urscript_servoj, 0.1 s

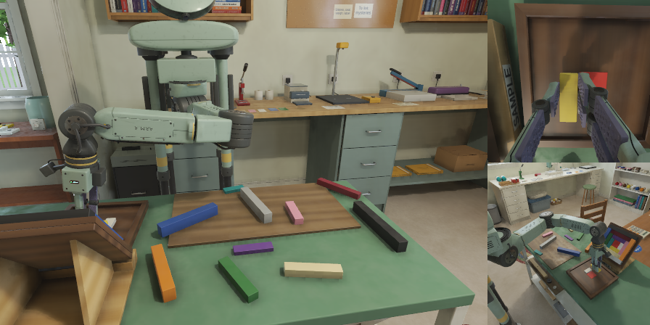R joints -25 91 81 106 84 90 12, 651 -262 62, -1 -16 -99, -100 5 0, 24. Torso joints 618. Camera 1313 30 450, -92 14 -37, 16 99 -1
servoj([-0.4435, 1.5865, 1.4069, 1.8574, 1.4722, 1.5688, 0.2027])
rq_move(205)
set_torso([0.618])

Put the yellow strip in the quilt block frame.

servoj([-0.4477, 1.5742, 1.4235, 1.8659, 1.4888, 1.5562, 0.2009])
rq_move(217)
